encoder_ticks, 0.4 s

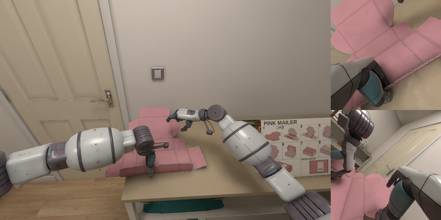R joints 59 36 -25 93 85 -52 -54, 826 -158 971, 44 34 -83, 31 81 49, 55, tips 25 6 153, 22 108 154, 9 54 93. L joints 94 32 -91 103 57 -79 73, 647 7 822, -37 2 -93, -93 3 37, 21, tips 22 -28 153, 29 -67 151, 6 -71 151. Torso joints 472. Base. Camera 206 -12 1456, 85 -11 -52, -13 -99 0
2719,2461,1761,3106,3011,1455,1437,55,25,6,153,22,108,154,9,54,93,3122,2411,1014,3224,2694,1149,2879,21,22,-28,153,29,-67,151,6,-71,151,472,0,0,2048

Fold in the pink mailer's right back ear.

2700,2486,1778,3135,3024,1451,1446,54,21,7,153,22,109,154,9,55,93,3115,2408,1011,3213,2701,1152,2874,28,22,-30,153,30,-77,154,6,-79,155,471,0,0,2048
